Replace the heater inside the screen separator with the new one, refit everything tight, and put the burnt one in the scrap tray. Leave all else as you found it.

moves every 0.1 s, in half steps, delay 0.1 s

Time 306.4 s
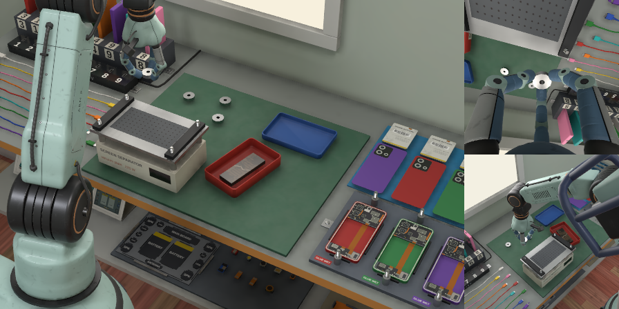C542 R444755609501600501417500556024t500480646i518510646m483510647e430656532

R444502448498392501500
R446502447497394499500
R445502450499394498500
R444502448500392500500
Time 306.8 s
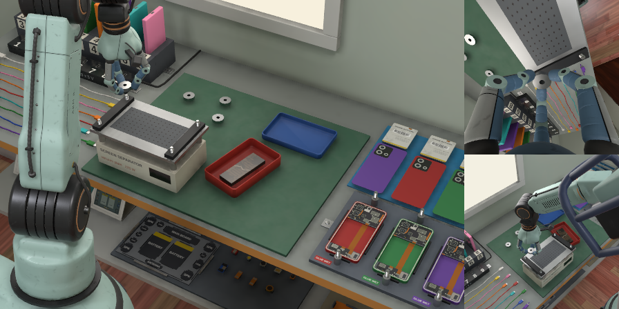C542 R432756598501600500402501478024t500480646i518510646m483510647e426651522

R448502451498394501500
R453502455498394501500
R462502464500396500500
R470502471500400500500
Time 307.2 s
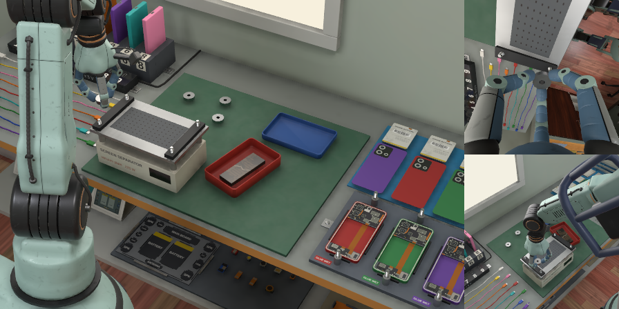C542 R421756588500600501450501414024t500480646i518510646m483510647e424648514

R480504481498424501500
R488506491498452501500
R494504497500476500500
hold
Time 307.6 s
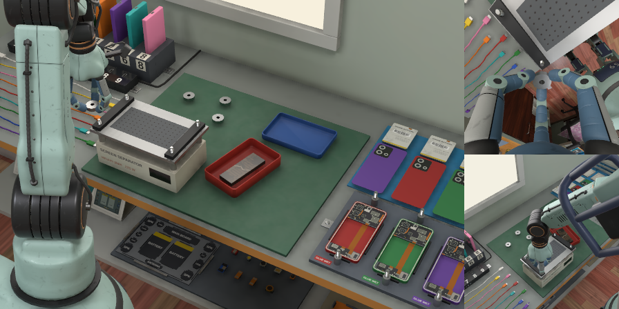C542 R418757585500600500489500401024t500480646i518510646m483510647e424648513

hold
hold
R505510502
R511522503
R512530505
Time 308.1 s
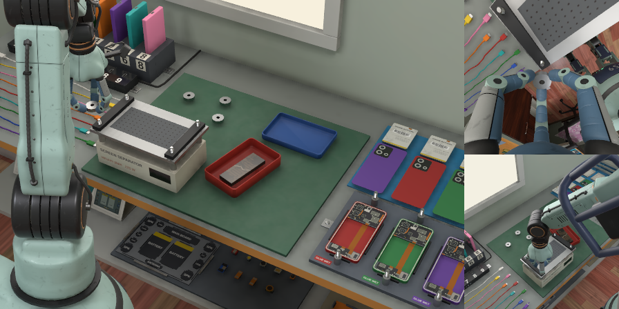C542 R419759585500600500488500401024t500480647i518510646m483510647e424648514

R509532504
R505526502
R501516502
R500512500
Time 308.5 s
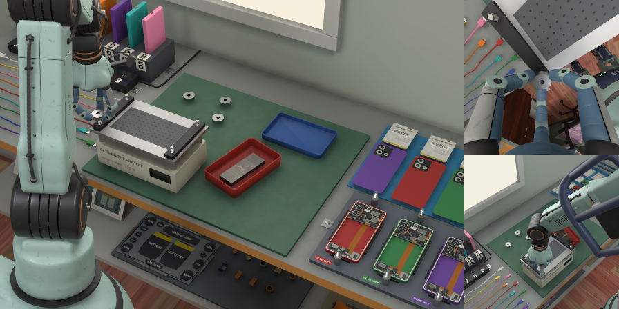C542 R420765586500600500488500401024t500480647i518510646m483510647e424650518

R500512500
hold
R500502500
hold
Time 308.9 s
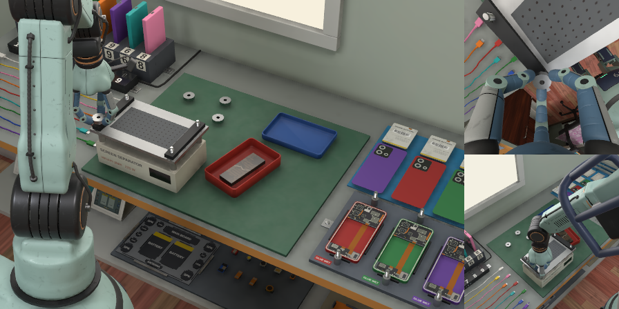C542 R420767586500600500488500401024t500480646i518510646m483510647e424650519

hold
R500500500500522500500t500510495i489493494m514492493
R500500500500548500500t500513494i485491492m517490491
R500500500500572500500
R501500502500590500500t500508497i489495495m512492494
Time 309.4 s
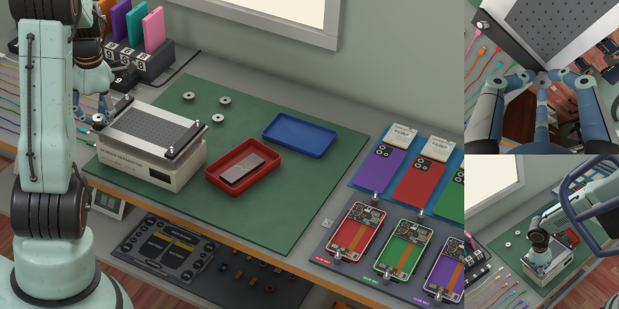C542 R420767586500600500465500406023t500481646i518509646m484510647e424650519

R501500502500602500500t500509497i488495495m512491494
R500500500501604502500t500510496i486494494m514490493
R502500499501604502500t500512494i484493492m515489491
R503500501500602500500i483493492m516488491
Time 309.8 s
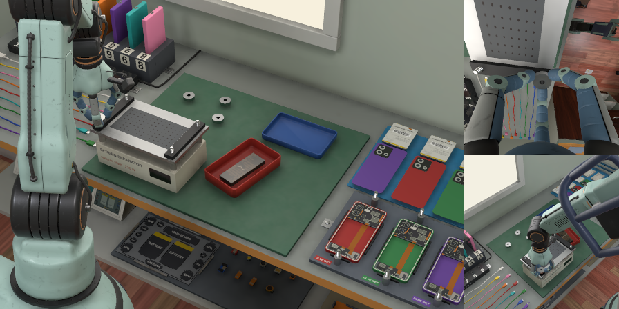C542 R420767586500600500410500457023t500481646i518509646m484510647e424650519

R501500502498602501500
R500500500501600502500
R500500500500602500500
R500500500500602500500
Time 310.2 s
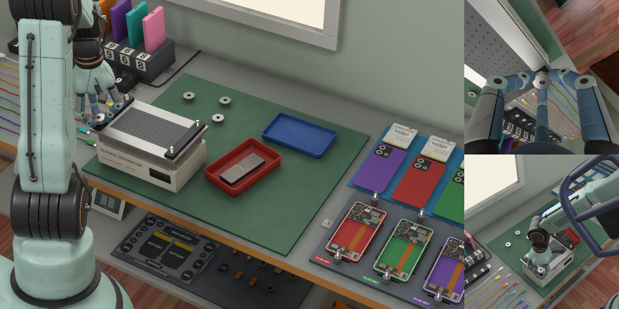C542 R421767586500600500405500532023t500481646i518509646m484510647e424650519

R501500502501602502500
R501500502501600502500
R500500500500602500500t500512495i482494492m515488491
R500500500500604500500
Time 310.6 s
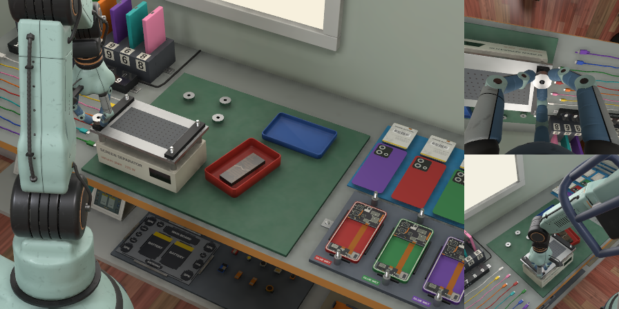C542 R420767586500600500455500589023t500481646i518509646m484510647e424650519

R503500501501602502500
R503500501501602502500
R500500500501604502500
R500500500500604500500
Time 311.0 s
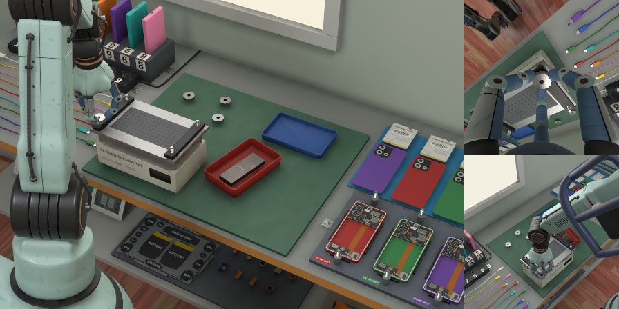C542 R420767586500600500530500595023t500480646i518509646m484510647e424650519

R502500499498604501500
R502500499501604502500i483495492
R500500500501602502500
R500500500500602500500
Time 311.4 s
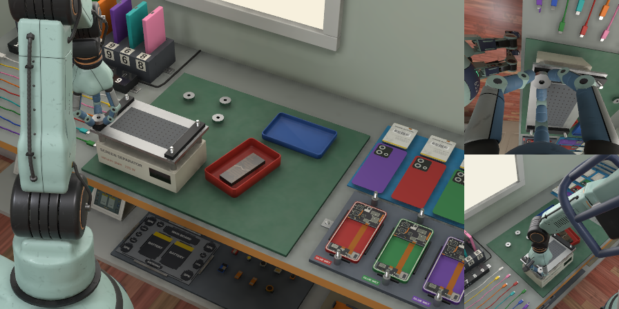C542 R420767586500600500589500546023t500480646i518509646m483509647e424650519

R500500500500602500500
R500500500501602502500
R502500499501604502500
R500500500500602500500
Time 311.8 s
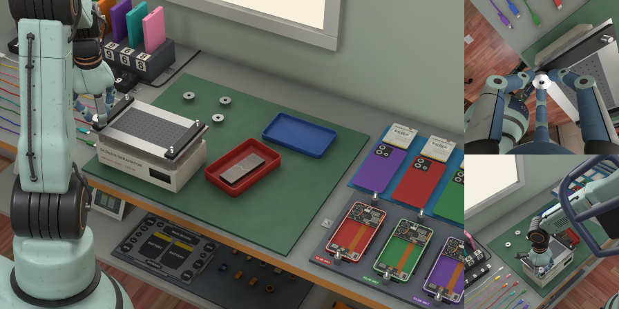C542 R420767586500600500595500470023t500480646i517510646m483509647e424650519

R500500500500602500500
R500500500500598500500
R500500500500588500500
R500500500500568500500
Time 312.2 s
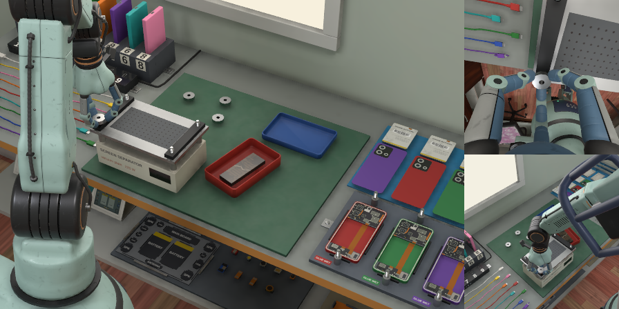C542 R420767586500600500550500413023t500481646i517510646m483509647e424650519

R500500500500540500500
hold
hold
Rt500510496i488496494m513492493
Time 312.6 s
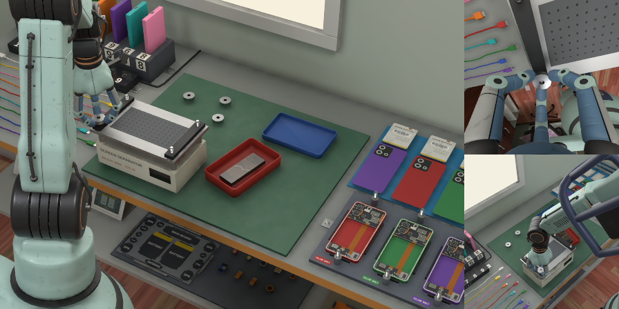C542 R420767586500600500527500404023t500481646i517510646m483509647e424650519

R502498499500494500500t500503499i496499498m504497498
R502498499500470500500t500499500i501500500m499500500
R500498500500444500500t500497500i503502500m498502500
R500500500500418500500t500495500i505502500m497503500
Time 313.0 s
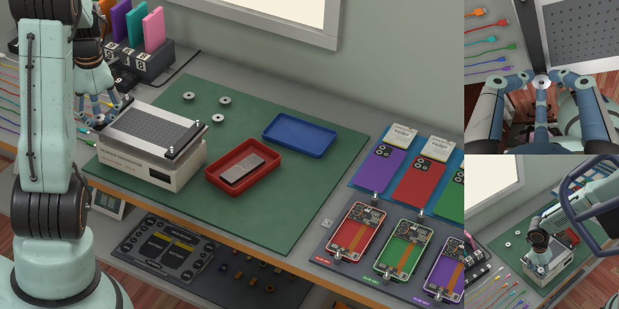C542 R420767586500600500541500409026t500479647i518511646m481509647e424650519

R500500500500400500500t500495499i506503500m495504499
R500500500500392500500t500496500i503502501m496504500
R500500500500390500500m498502500
R500500500500392500500
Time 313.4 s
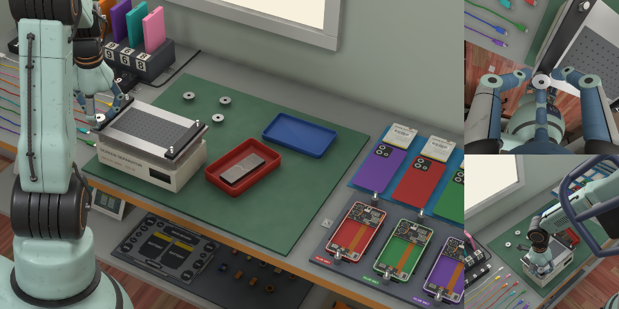C542 R420767586500600500593500462037t500474646i523513646m477513647e424650519

R500500500500392500500
R500500500501394497500
R500500500501392497500
R500500500500392500500
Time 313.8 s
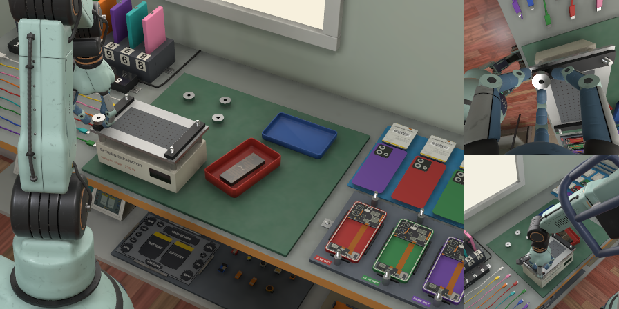C542 R420767586501600500590499543037t500473647i522513647m477514647e424650519

R502500499500392500500
R500500500500390500500
R500500500499392498500
R500500500499392498500
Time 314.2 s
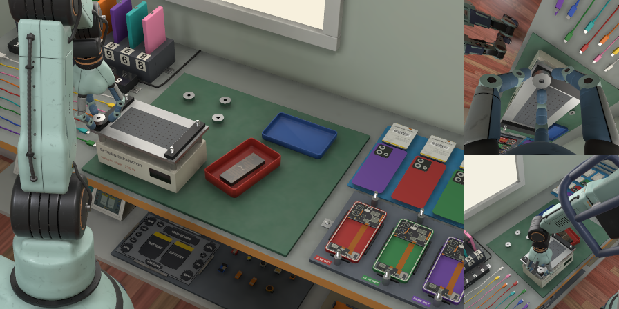C542 R420767586500600500530500596037t500473647i522513647m477514647e424650519

R500500500500392500500
R500500500500392500500
R500500500499390498500
R500500500499390498500
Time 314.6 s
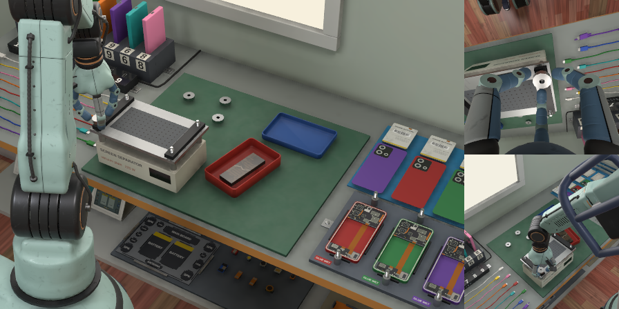C542 R420767586500600500450500586037t500473647i522513647m477514647e424650519

R500500500500392500500
R500500500500392500500
R500500500501392497500
R500500500501392497500
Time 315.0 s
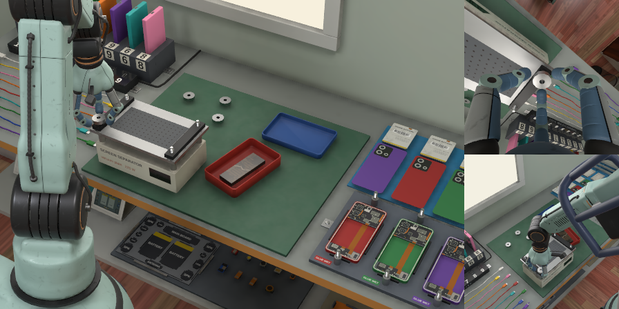C542 R421767586500600500402500522037t500473647i522513647m477514647e424650519

R500500500500390500500
R500500500500390500500
R500500500499396498500
R500500500499408498500
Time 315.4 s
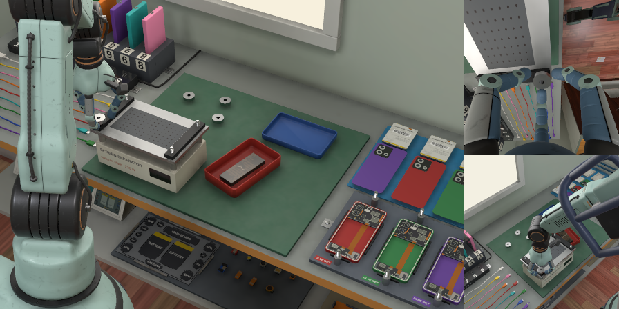C542 R421767586500600500418500443037t500473647i522513647m477514647e424650519

R500500500500430500500
R500500500500460500500
hold
hold
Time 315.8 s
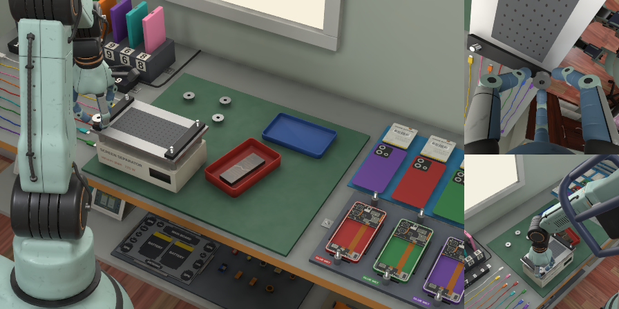C542 R420767586500600500449500414037t500473647i522513647m477514647e424650519

Rt500505500i495497500m505497500
R498500501500502500500
R498500501500506500500t500505500i495497500m505497500
R500500500500512500500t500505500i495497500m505497500
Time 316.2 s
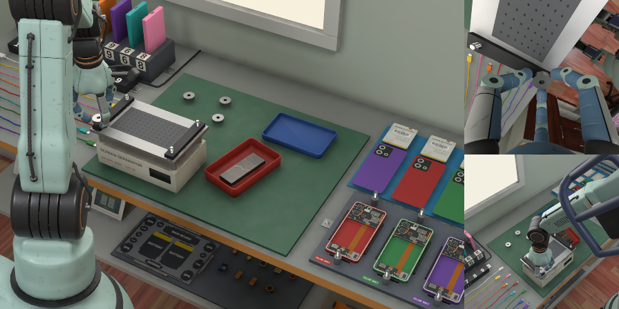C542 R420767586500600500448500414029t500477647i519511647m480511647e424650519

R500500500500530500500t500505500i499499499m505497500
R500500500501548502500t500505500m501499500
R500502500501576502500t500504498i491496496m507495496
R500502500500598500500t500508496i485493494m511492494
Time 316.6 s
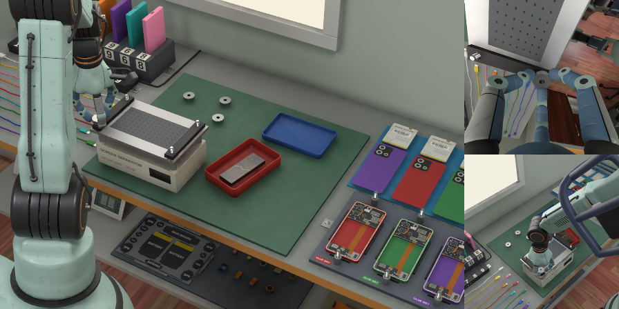C542 R420767586500600500426500433026t500480647i520510647m483511648e424650519

R500500500500606500500t500509495i483492493m513490493
R500500500500610500500t500511495i483492492m514490492
R500500500500608500500t500512494i482491491m515489491
R501500502501610502500m516489491
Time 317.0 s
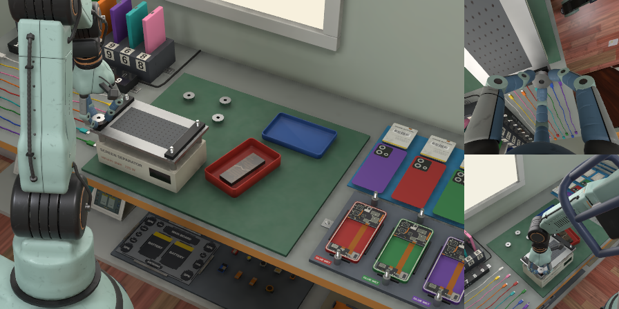C542 R420767586500600500400500507023t500481646i517510647m484510647e424650519

R501500502501608502500t500513494
R500500500501612502500
R500500500500608500500
R500500500498608501500
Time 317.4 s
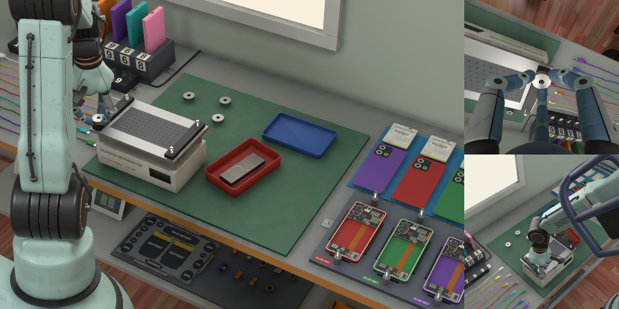C542 R420767586500600500439500579023t500481646i517510647m484510647e424650519

R500500500501608502500
R500500500501610502500
R500500500501608502500
R500500500500610500500
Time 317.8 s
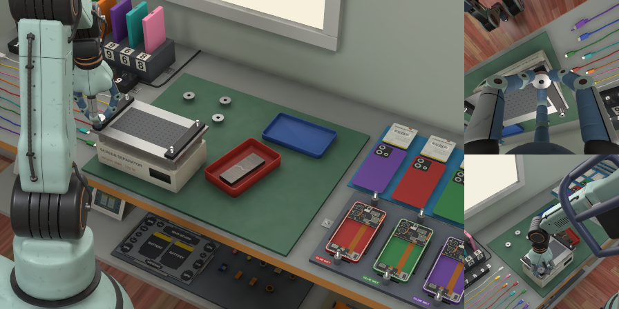C542 R420767586500600500516500599023t500481646i517510647m484510647e424650519

R500500500500608500500
R500500500501610502500
R500500500501610502500m515488491
R500500500500608500500
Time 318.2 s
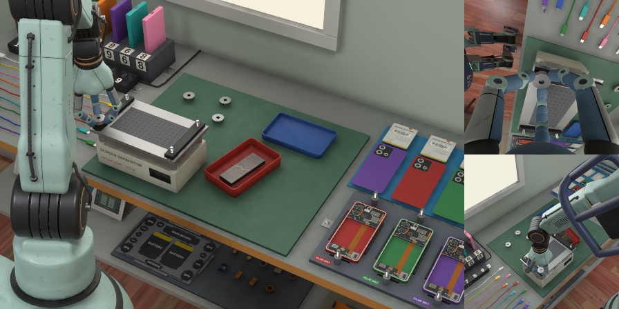C542 R420767586500600500584500554023t500481646i517510647m484510647e424650519

R500500500500608500500
R500500500501610502500
R500500500501610502500
R500500500500608500500
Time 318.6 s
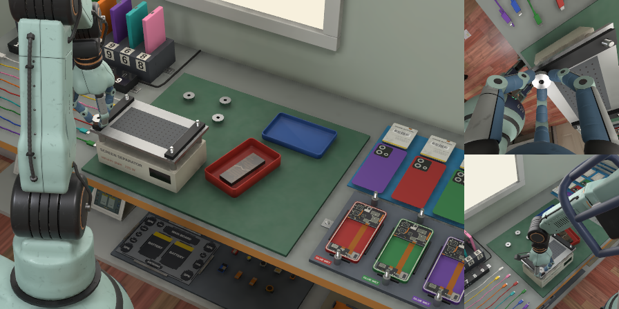C542 R420767586500600500597500475023t500481646i517510647m484510647e424650519

R499500503500608500500
R499500503501608502500
R500500500501592502500
R500500500500570500500
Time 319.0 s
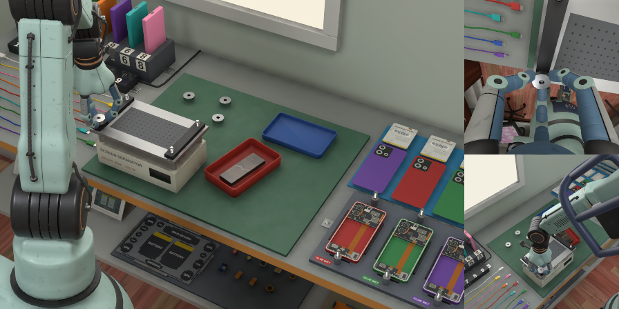C542 R420767586500600500550500413023t500481646i517510647m483510647e424650519

R501500502500540500500t500511495i486491493m513489492
Rt500509496i488493494m510491494
R500500500500502500500i488492494m511490494
Rt500511495i486491493m514490492
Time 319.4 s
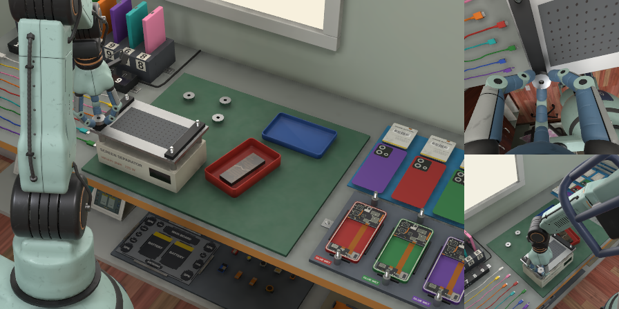C542 R420767586500600500526500404023t500481646i517510647m483510647e424650519

Rt500509496i488493495m511491494
Rt500507497i491495496m509493496
R499500503500498500500t500502499i497498499m503498499
R499500503500494500500t500499500i501500500m499501500
R500500500500472500500t500497500i503501500m497501500
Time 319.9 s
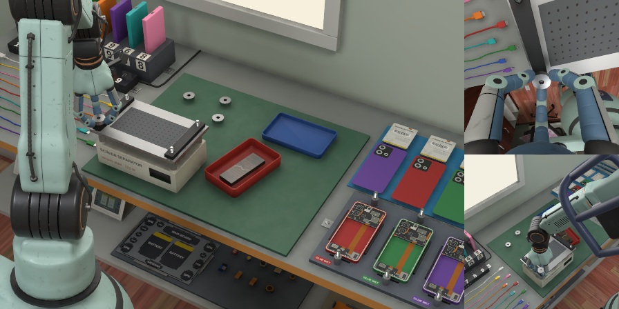C542 R420767586500600500528500404025t500480646i518511647m482511647e424650519

R500500500500444500500t500495500i504502500m496502500
R500500500500418500500t500493500i505503499m495503499
R500500500500400500500t500496500i504502499
R500500500500394500500i502501500m498501500
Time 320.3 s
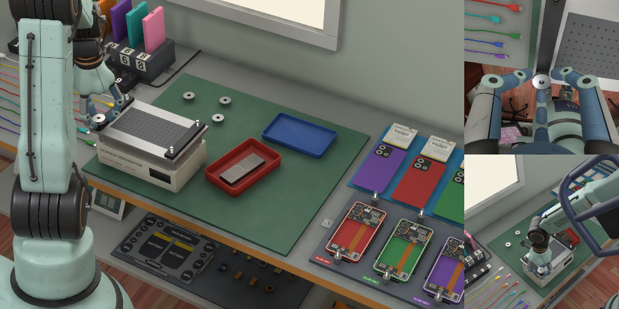C542 R420767586500600500576500435037t500473647i523513647m477513646e424650519

R500500500499392498500
R500500500499390498500
R500500500500392500500
R500500500500390500500
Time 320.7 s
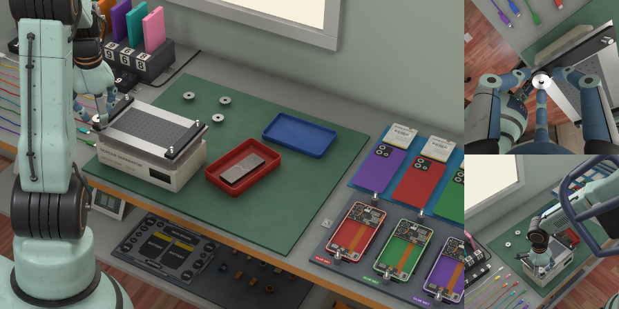C542 R420767586500600500599500512038t500473646i523513647m477513647e424650519

R500500500500390500500
R500500500500390500500
R500500500500392500500
R500500500500392500500
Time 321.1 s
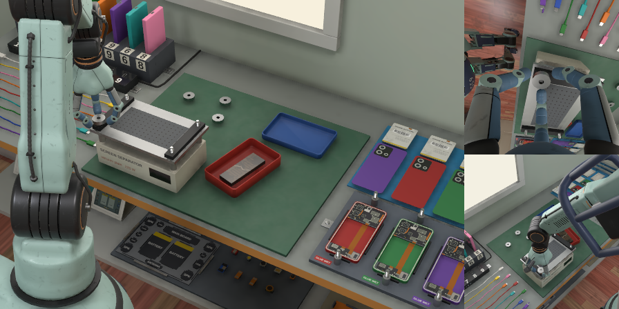C542 R420767586500600500558500582038t500473646i523513647m477513647e424650519

R500500500499390498500
R500500500499390498500
R500500500500394500500
R500500500500392500500
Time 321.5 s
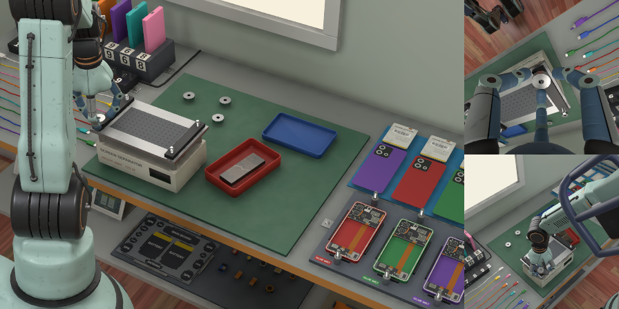C542 R420767586500600500479500598038t500473646i523513647m477513647e424650519

R500500500500392500500
R500500500500390500500
R500500500501390497500
R500500500501390497500
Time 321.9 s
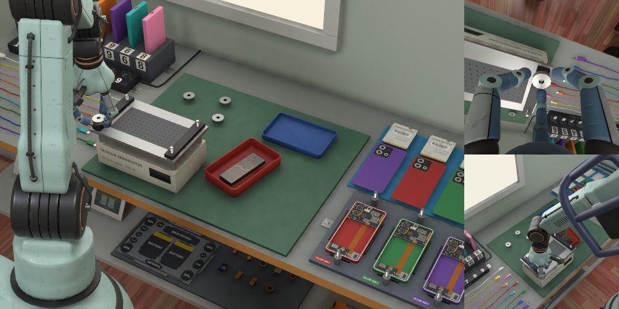C542 R420767586500600500414500551038t500473646i523513647m477513647e424650519

R500500500500390500500
R500500500500392500500
R500500500499392498500
R500500500499390498500
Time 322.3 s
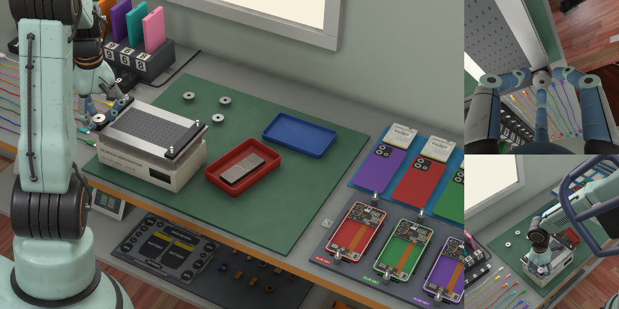C542 R420767586500600500405500470038t500473646i523513647m477513647e424650519

R500500500500394500500
R500500500500412500500
R500500500500430500500
R500500500500460500500
